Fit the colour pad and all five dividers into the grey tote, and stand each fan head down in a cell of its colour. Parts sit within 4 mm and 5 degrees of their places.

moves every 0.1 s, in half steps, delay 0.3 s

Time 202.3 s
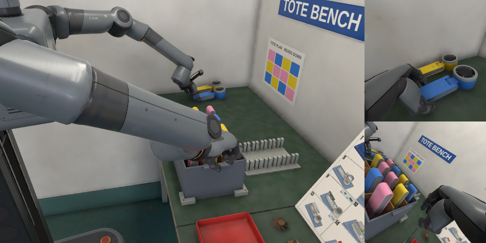C530 R524611387528594521573465559018t517529623i525564624m506564624r487541566e444521315 L517651574549586512524500403039t517481624i526426625m506426625r487460567e435552531

Lt500494499i500505499m500502499
Lt501481495i499511497m500507497r500500498
Lt502469491i499516496m500512495r500500497
L500496500t503466489i499518495m500514495
L500474500m500515495r500500497
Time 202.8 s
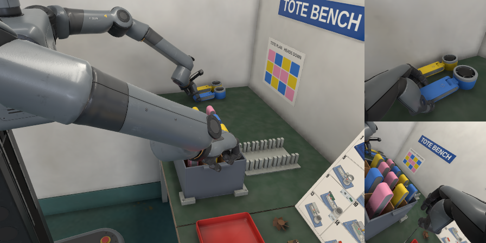C530 R524611387528594521573465559018t517529623i525564624m506564624r487541566e444521315 L517651574549586512524500403037t517481624i526428625m506429625r487460567e435552531

L497450497497498500500i498519495r500500497
L490440482484490499500
L482438461470482496500t505468490r500500497
L477436444458472495500
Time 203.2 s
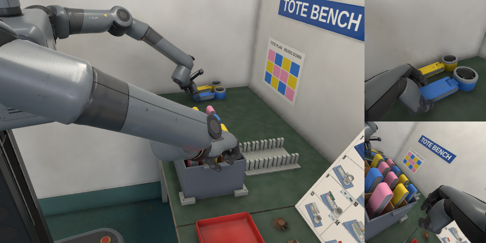C530 R524611387528594521573465559018t517529623i525564624m506564624r487541566e444521315 L517647574549586512524499403034t516479623i526429625m506429624r487460563e434548533

L474432430448466496500
L473424418441458495500r500499498
L471416410435452495500
L468412407433448497500
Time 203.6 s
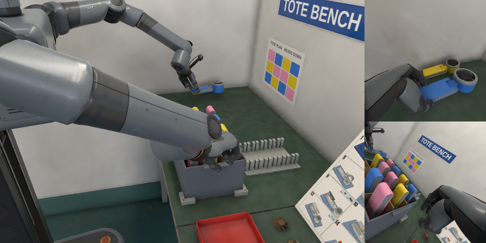C530 R524611387528594521573465559018t517529623i525564624m506564624r487541566e444521315 L513633564551586499539475411034t516479623i526429625m506429624r487460560e425536540

L468414404433446497500r500499498
L469418403436444497500
L468422401435442498500
L468426399436442499500e442486516
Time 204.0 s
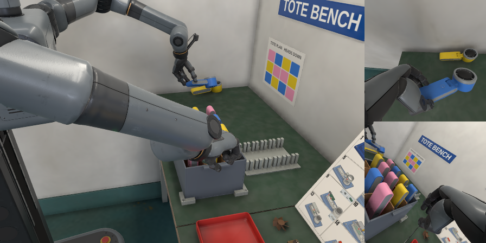C530 R524611387528594521573465559018t517529623i525564624m506564624r487541566e444521315 L507615543558579478564440452034t517479624i526429625m506429624r487459558e412530546

L466432394438440498500e442486514
L466438392439438497500
L466444389441438498500
L469450386442438497500
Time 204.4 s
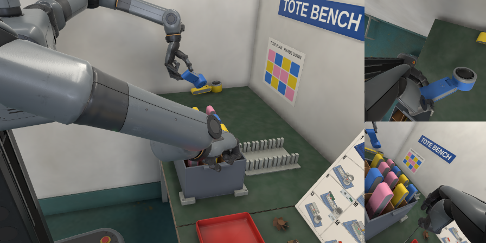C530 R524611387528594521573465559018t517529623i525564624m506564624r487541566e444521315 L499595519572563472569431522034t517479624i526429625m506429624r487458556e400526549

L472458383443436495500
L477466380445436494500
L483476383448438491500
L490486404457450492500
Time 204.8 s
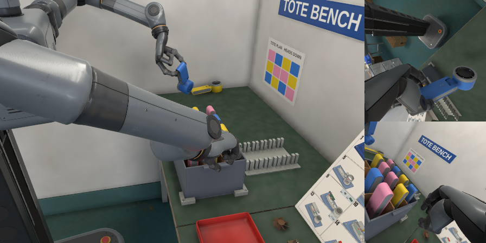C530 R524611387528594521573465559018t517529623i525564624m506564624r487541566e444521315 L493584495584552485544451576034t517479624i526429625m506429624r487458556e387526551

L496492427470462493500
L501496436476470493500
L505498438476470493500e572426458
L510502438479468493500e590442451
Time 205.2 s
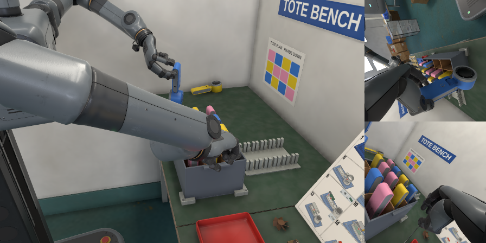C530 R524611387528594521573465559018t517529623i525564624m506564624r487541566e444521315 L491581475589545503507478597034t517479624i526429625m506429624r487458556e389521550

L512506448484470493500e588464452
L512508462489478494500e572484461
L508506477493488496500
hold
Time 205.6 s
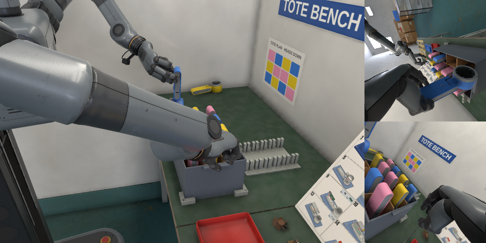C530 R524611387528594521573465559018t517529623i525564624m506564624r487541566e444521315 L492581463589543515487493599034t517479624i526429625m506429624r487458556e407508540

hold
hold
L500500497
L501510496
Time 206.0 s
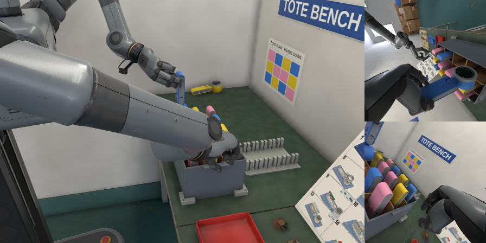C530 R524611387528594521573465559018t517529623i525564624m506564624r487541566e444521315 L494582459589542520479498598034t517479624i526429625m506429624r487458556e413508537

L503522494503502500500
L503528497
L500530500
L497542500
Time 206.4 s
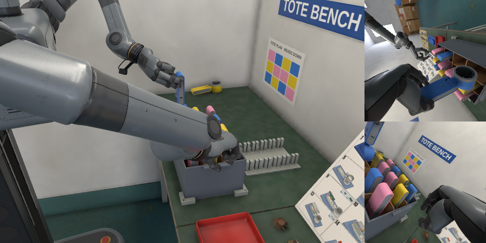C530 R524611387528594521573465559018t517529623i525564624m506564624r487541566e444521315 L494584458589541520480497598034t517479624i526429625m506429624r487458556e415509536

L499552499e526550508
L499562499e524564512
L499568499e521576515
L499568499e521568510
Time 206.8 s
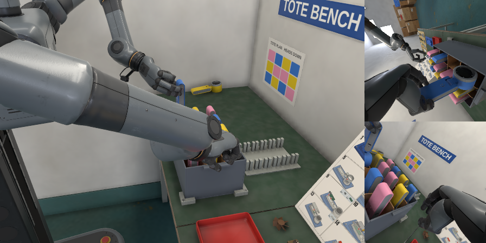C530 R524611387528594521573465559018t517529623i525564624m506564624r487541566e444521315 L494592458589541520480496598034t517479624i526429625m506429624r487458556e420517537

L497562500e523552497
L497550500
L499536499
L499528499
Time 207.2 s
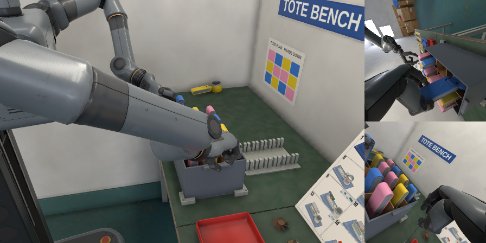C530 R524611387528594521573465559018t517529623i525564624m506564624r487541566e444521315 L494607458589541520479496598034t517479624i526429625m506429624r487458556e425531538

L499522501
L499512501
hold
L500500500
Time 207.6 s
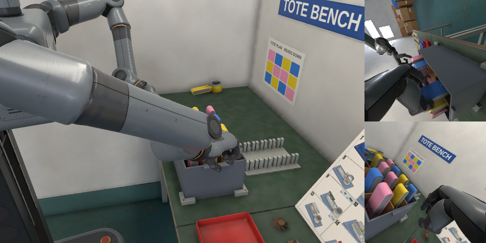C530 R524611387528594521573465559018t517529623i525564624m506564624r487541566e444521315 L494615458589541520479496598034t517479624i526429625m506429624r487458556e427537538

hold
Lt502475493i499514497m500511497r500499500
Lt501491498i500505499m500504499
Lt500501500i500499500m500499500r500501500
Lt500501500i500499500r500501500
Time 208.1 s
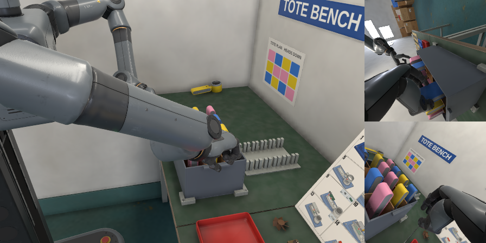C530 R524611387528594521573465559018t517529623i525564624m506564624r487541566e444521315 L494616458589541520479496598034t517479624i526429625m506429624r487458556e427537538

Lt500501500i500498500m500498500
Lt500502500i500498500m500498500
Lt500505500i500495500m500495500r500500502
Lt500503500i500497500r500501505
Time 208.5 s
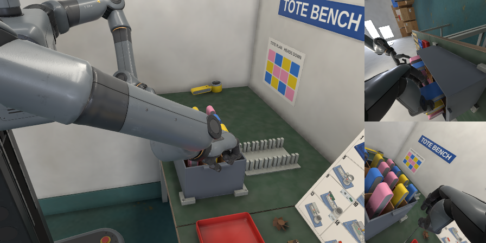C530 R524611387528594521573465559018t517529623i525564624m506564624r487541566e444521315 L494616458589541520479496598039t517482624i526426625m506427625r487458556e427537538

Lt500501500m500498500r500501505
Lr500501506
Lt500499500r500501506
hold
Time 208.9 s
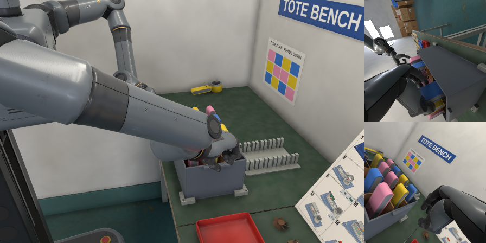C530 R524611387528594521573465559018t517529623i525564624m506564624r487541566e444521315 L494616458589541520479496598046t517485624i526423625m506423625r487459561e427537538

L497496500
L491478497
L486458497501502501500
L476448505507508501500e462464519
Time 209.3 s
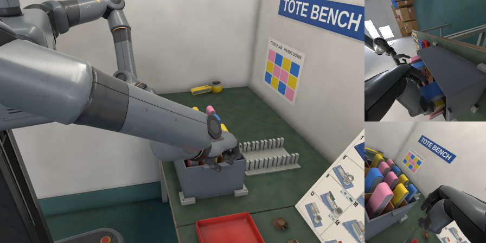C530 R524611387528594521573465559018t517529623i525564624m506564624r487541566e444521315 L494615458589541520479496598045t517484624i526423625m506423625r487460566e427537538

L468448519516514501500e442456528
L469460540527522504500
L480476561538530507500
L498494585547538509500
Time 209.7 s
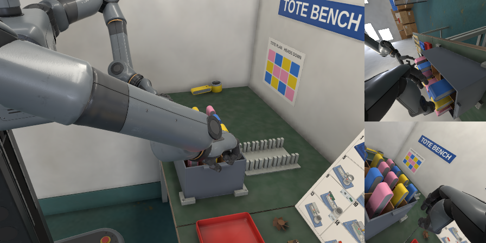C530 R524611387528594521573465559018t517529623i525564624m506564624r487541566e444521315 L488604461590541517487487598045t517484624i526423625m506423625r487460566e419529542

L514510603554544513500
L524522618558548518500
L534528628560546519500e479508507
L538534630560544519500e507508501
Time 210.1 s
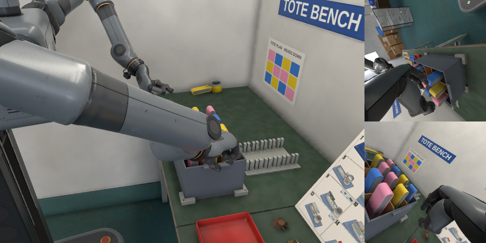C530 R524611387528594521573465559018t517529623i525564624m506564624r487541566e444521315 L488604479590543505518452586045t517484624i526423625m506423625r487460566e402519546

L541538627558544518500e535502490
L543538622557544519500
L543538622555542520500
L543540622555542520500
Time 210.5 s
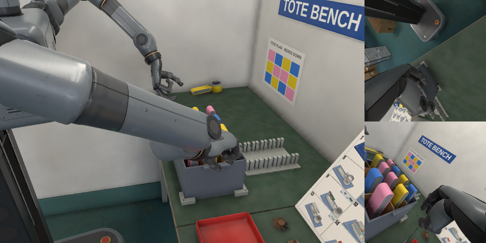C530 R524611387528594521573465559018t517529623i525564624m506564624r487541566e444521315 L495610503585552497546429553045t517484624i526423625m506423625r487460566e401520547

L540542623554542519500e561524481
L540542623554542519500e559536482
L538542621553542520500
L536542618553542521500
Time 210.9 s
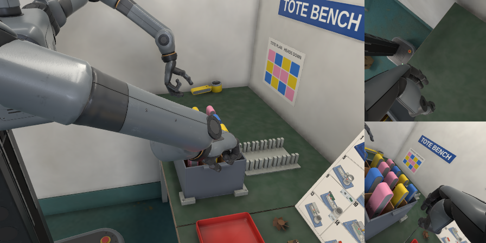C530 R524611387528594521573465559018t517529623i525564624m506564624r487541566e444521315 L504619529575566494566425503045t517484624i526423625m506423625r487460566e413523543

L533542618555544520500e555548475
L533542618555544520500
L528544617554544522500e545566474
L524542607550544521500
